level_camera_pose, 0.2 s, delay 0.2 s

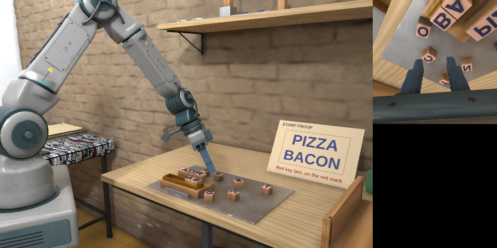R 67 330 932, 41 91 -12, -2 14 99, 34. Base. Camera 433, 0 20 98, 100 2 0
R517583483541591488498514599034 B500500500

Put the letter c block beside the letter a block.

R529585478519598493449516584034
